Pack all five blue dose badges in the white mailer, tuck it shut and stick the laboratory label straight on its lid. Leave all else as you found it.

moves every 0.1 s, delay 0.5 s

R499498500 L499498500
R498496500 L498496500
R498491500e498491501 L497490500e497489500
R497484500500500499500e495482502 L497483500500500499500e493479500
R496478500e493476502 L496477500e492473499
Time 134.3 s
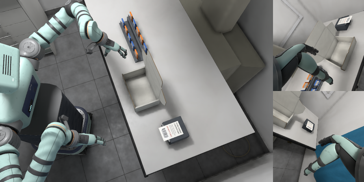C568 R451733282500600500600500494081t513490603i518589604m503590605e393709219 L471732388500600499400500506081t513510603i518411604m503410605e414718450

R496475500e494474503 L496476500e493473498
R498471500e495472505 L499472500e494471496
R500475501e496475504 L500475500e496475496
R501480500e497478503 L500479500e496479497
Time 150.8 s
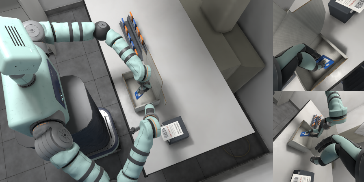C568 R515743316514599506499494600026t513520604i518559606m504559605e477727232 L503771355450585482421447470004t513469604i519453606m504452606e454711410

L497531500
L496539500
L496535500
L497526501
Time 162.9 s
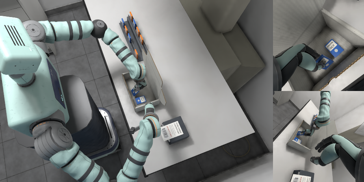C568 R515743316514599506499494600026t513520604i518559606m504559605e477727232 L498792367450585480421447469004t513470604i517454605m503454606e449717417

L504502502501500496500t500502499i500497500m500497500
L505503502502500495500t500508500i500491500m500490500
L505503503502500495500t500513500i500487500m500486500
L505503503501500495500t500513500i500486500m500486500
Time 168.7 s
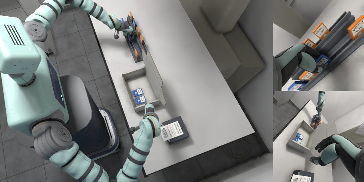C568 R515743316514599506499495600026t513520604i518559606m504559605e477727232 L484792461500600499407500464017t513475605i518446606m503445606e404703458

Lt500492497i499505497m500502498
L499497500t501486495i499508496m500503498
L499489500t502482494i499510496m500505498
L497479498t502484494
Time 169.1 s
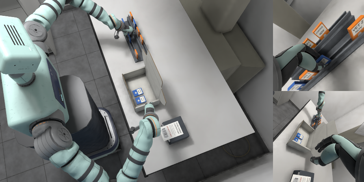C568 R515743316514599505499495600026t513520604i518559606m504559605e477727232 L484792461500600500407500464007t513471605i518451606m503451606e404703458

L489473495i499511495m501506497
L481470490e483477506
L483472477499500501500i500512495
L489476463499500503500
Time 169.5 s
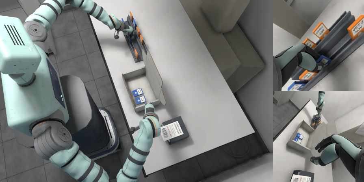C568 R515743316514599506499495600026t513520604i518559606m504559605e477727232 L484792461500600500407500464005t513470604i517453605m503452605e404702458

L498482455499500504500
L506485451498500505500
L509488449498500505500
L508488449498501505500e529499492
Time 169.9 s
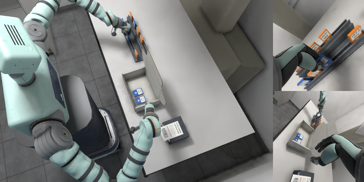C568 R515743316514599506499495600026t513520604i518559606m504559605e477727232 L480782459500600500407500464004t513469604i517453605m504452605e399694461

L508488449498501504500e533499489
L508490450498500505500
L510493450497500509500
L512497450495500513500
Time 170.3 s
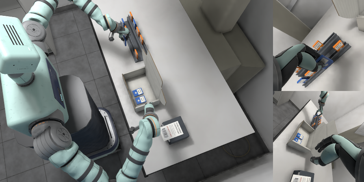C568 R514743316514599505499495600026t513520604i518559606m504559605e477727232 L479774441495600498407495463004t513469604i518453605m504452605e401691460

L514501451494500515500
L515503451494500515500
L514504451494500515500
L513504454494500514500
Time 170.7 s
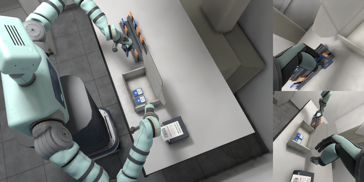C568 R515743316514599505499495600026t513520604i518559606m504559605e477727232 L483770419488599495408487464004t513469604i518453605m504452605e415692456

L510502464495500511500
L505501476497500507500
L502500488499500503500
L500499497499500501500
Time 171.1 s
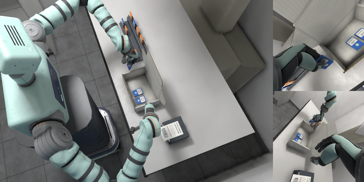C568 R515743316514599505499495600026t513520604i518559606m504559605e477727232 L489770396467594487413465466004t513469604i518453605m504452605e434693444

hold
hold
L498498501500500499500
hold
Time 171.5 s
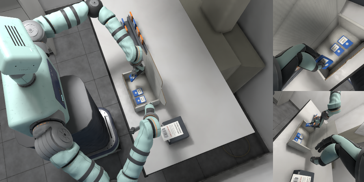C568 R515743316514599506499494600026t513520604i518559606m504559605e477727232 L494772380451585481421448469004t513469604i518453605m504452605e446696431

L499504501
L498513500
L496525500
L495536501
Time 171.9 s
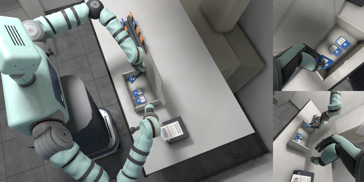C568 R515743316514599506499494600026t513520604i518559606m504559605e477727232 L495772379450584480421447469004t513469604i518453605m504452605e447696430

L496537500
L496529500501501499500
L496520500
L498514500
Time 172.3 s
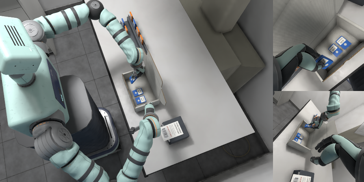C568 R515743316514599506499494600026t513520604i518559606m504559605e477727232 L494775379451585480421447469004t513469604i518453605m504452605e447698430

L499508500t501492498i499505499m500503499
L499502501t500499500i500501500m500501500
L500500501500500499500t500501500i500499500m500499500
L502501501501500497500t500501500i500499500m500498500
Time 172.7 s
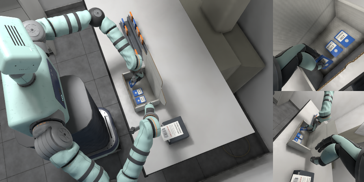C568 R515743316514599506499494600026t513520604i518559606m504559605e477727232 L493790379451585481421447470004t513469604i518453605m504452605e446708427

L504502502501500496500t500502499i500498499m500497499
L504502502501500496500t500502500i500497500m500497500
L505502502501500496500t500509500i500490500m500492500
L505503503502500495500t500513500i500486500m500487500
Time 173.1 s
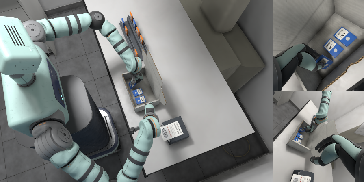C568 R515743316514599506499494600026t513520604i518559606m504559605e477727232 L493794379451585482420448470005t513470605i518452606m504452605e446711426

L505503503502500495500t500513500i499487500m500487500
L505503502502500495500
L503502502
hold
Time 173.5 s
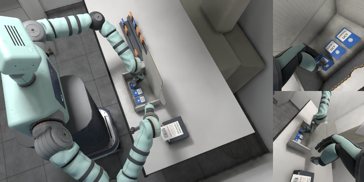C568 R515743316514599506499494600026t513520604i518559606m504559605e477727232 L495796380455588483418452469010t513472604i518450605m504449605e446712425

L499499501500500499500i500499500
hold
hold
L499498500
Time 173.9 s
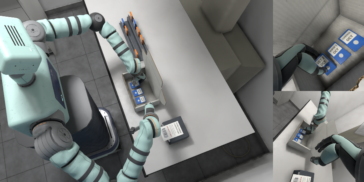C568 R515743316514599506499494600026t513520604i518559606m504559605e477727232 L498798381461591486415459468037t513485604i518436606m504436605e446713425

hold
L498493500501500498500
L497482500502500495500
L496469500503500490500
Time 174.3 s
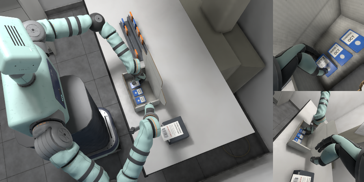C568 R515743316514599506499494600026t513520604i518559606m504559605e477727232 L498798381462592486414460468040t513487604i518435606m504435605e446714425

L494457499505500486500e498471515
L491454505505500485500t500495500i500506500m500505500
L488459516505500487500
L485470529504499489500t500495500m500505500
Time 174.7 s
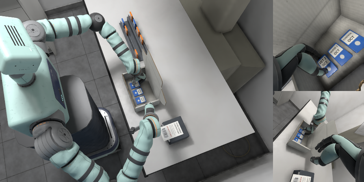C568 R515743316514599506499494600026t513520604i518559606m504559605e477727232 L498797381463592487414461467040t513487604i518434606m504434605e446713425

L483482541503499492500t500497500m500501500
L482490549502500495500t500492499i500505499m500502500
L482492550502500495500t500499500i500501500m500501500e462489531
L484492550502500495500i500499500e462487527
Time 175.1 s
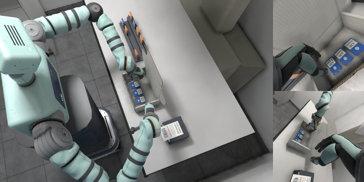C568 R515743316514599506499494600026t513520604i518559606m504559605e477727232 L497781382481598493408480465038t513486604i518435606m504435605e444702432

L488494551502500497500e464486522
L495497551501500498500
L501499552
L505500552
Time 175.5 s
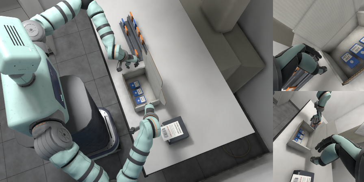C568 R515743316514599506499494600026t513520604i518559606m504559605e477727232 L490772398495600498407494464028t513481604i518441605m504440605e431695446

L506500551
L506501551
L506501551e496494501
L506500551
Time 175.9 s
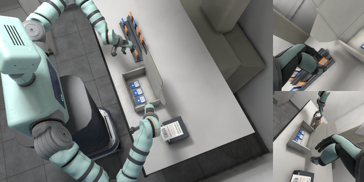C568 R514742316514599506499494600026t513520604i518559606m504559605e477727232 L485770420500600500407500464027t513480604i518440605m504440605e415690456

L507500551
L506501550
L506501549500500501500
L506500543
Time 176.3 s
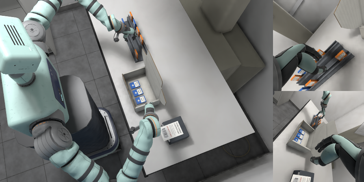C568 R515743316514599506499494600026t513520604i518559606m504559605e477727232 L487771444500600500407500465028t513481604i518440605m504440605e407687459

L505499532501500499500
L502498519
L499498507
hold
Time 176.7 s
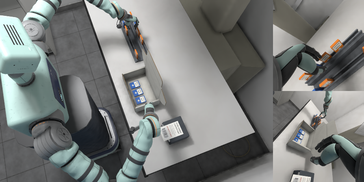C568 R514743316514599506499495600026t513520604i518559606m504559605e477727232 L490772467501600500407500464028t513481604i518440605m504440605e408685458

hold
hold
L500505499t500498500i500502500m500501500
L500511499500500501500t500493499i500505499m500502499
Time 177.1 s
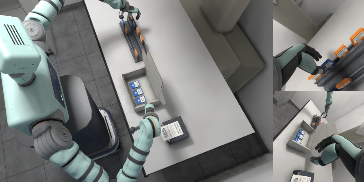C568 R515743316514599505499495600026t513520604i518559606m504559605e477727232 L492772482501600500407501464028t513481604i518440605m504440605e411687457

L499515498t500497500i500502500m500501500
L499516498t500493498i500505499m500503499e509509496
L499514498t500498500i500503500m500504500e508511497
L500510498i500504500e505509497
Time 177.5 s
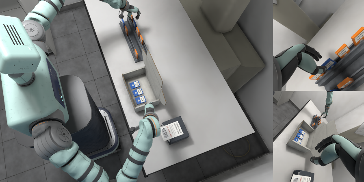C568 R514743316514599505499495600026t513520604i518559606m504559605e477727232 L492772482501600500407501464028t513481604i518440605m504440605e411687457

L499505499t500500501i500503501m500504501
L499501499t500498501i500503501m500504501
L499499499i500505500m500504500
Lt500496500i500506500m500505500
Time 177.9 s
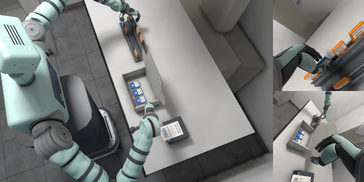C568 R515743316514599505499495600026t513520604i518559606m504559605e477727232 L492779482500600500407500464021t513476604i518444605m504442605e414691456

Lt500495500i500507500m500505500
Lt500495500i500506500m500505500
Lt499500500i500501499m500505500
Lt500495498i500505498m500501499
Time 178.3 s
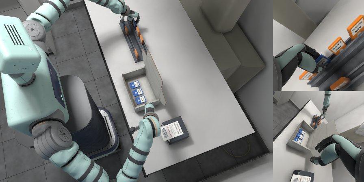C568 R515743316514599505499495600026t513520604i518559606m504559605e477727232 L492782482500600500407500464014t513474604i518448606m504447605e415694456

L499497499t501489496i499509497m500503498
L499488499t502482493i499512495m500504497
L497478498t502482493i499513495
L487472495m500505498
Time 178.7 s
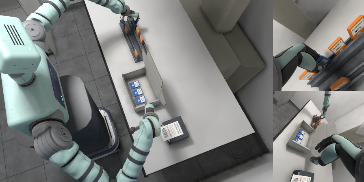C568 R515743316514599505499495600026t513520604i518559606m504559605e477727232 L492782482500600500407500464006t513471605i518453607m504452606e415694456

L479470488
L479475473500500502500t502484494
L483484458499500503500m500506497
L491492450499500503500
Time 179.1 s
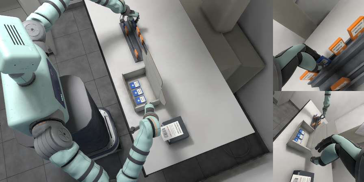C568 R515743316514599505499495600026t513520604i518559606m504559605e477727232 L493780482500600500407500464005t513471604i518454606m504453605e415693456

L496497447499500503500
L498499446498500503500
L499499446498501503500
L499499446499501503500
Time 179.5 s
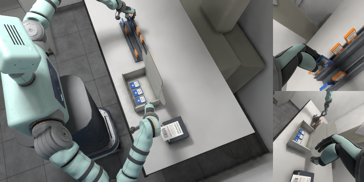C568 R514742316514599505499495600026t513520604i518559606m504559605e477727232 L486769476499600500407499464004t513470604i519454606m504452606e407681458

L498499447499500504500e521500493
L498498447498500504500e524500491
L499499447498500503500e529502487
L502500447498500504500
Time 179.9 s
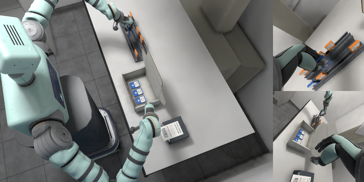C568 R515743316514599505499495600026t513520604i518559606m504559605e477727232 L484768453495600498407495464004t513470604i519454606m503453605e405680459

L506499447498500506500
L509501448497500509500
L513502449496501510500
L515502449496501510500
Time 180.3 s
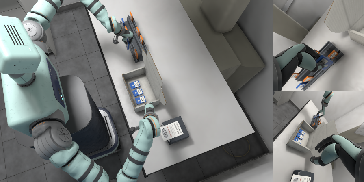C568 R514743316514599505499495600026t513520604i518559606m504559605e477727232 L484768430490599497407489465004t513470604i519454606m503453605e414680456

L515502450496500510500
L515502450495500511500
L515502450495500510500
L515502451496500510500
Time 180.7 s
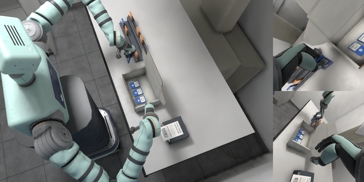C568 R515743316514599505499495600026t513520604i518559606m504559605e477727232 L487769407480598493409479465004t513470604i519454606m503453605e430681447

L514502454496500509500
L510501463497500507500
L506500475498500505500
L503499488
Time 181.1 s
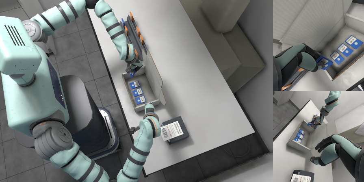C568 R515743316514599505499495600026t513520604i518559606m504559605e477727232 L494770384464593487413462467004t513470604i519454606m503453605e446684432

L500499498499500500500
L498499501
hold
hold
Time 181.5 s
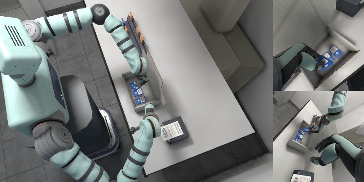C568 R515743316514599506499494600026t513520604i518559606m504559605e477727232 L500772364451586483420448470004t513470604i519454606m503453605e456690414

hold
L499498501i498514494
L498498502
hold
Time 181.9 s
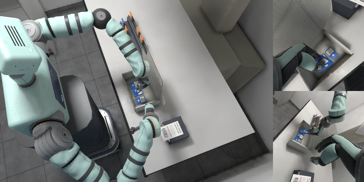C568 R515743316514599506499494600026t513520604i518559606m504559605e477727232 L501772361450584481421446470004t513470604i519454606m503453605e457691411

hold
hold
hold
L499508500
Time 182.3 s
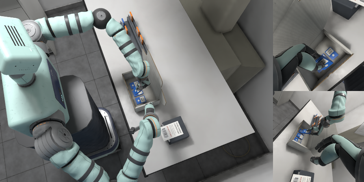C568 R515743316514599506499494600026t513520604i518559606m504559605e477727232 L501772361450584481421446470004t513470604i519454606m503453605e457691411

L499518500
L498528501
L498534501
L498530500
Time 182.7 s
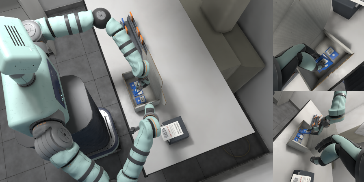C568 R515743316514599506499494600026t513520604i518559606m504559605e477727232 L501772361450584481421446470004t513470604i518454606m503453605e457691412

L498522500
L498515501
L499510501t502488496i499510496m500505498
L499505501t501496499i499504499m500502499
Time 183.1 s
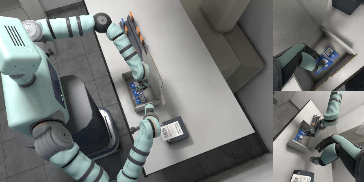C568 R515743316514599506499494600026t513520604i518559606m504559605e477727232 L501782361449584482421446470004t513470604i518454606m503453605e457697410

L500501501501499499500t500501500i500499500m500499500
L501500501501500498500t500501500i500499500m500498500
L502500502501500497500t500501500i500498500m500498500
L503501502501500496500t500502500i500498500m500497500
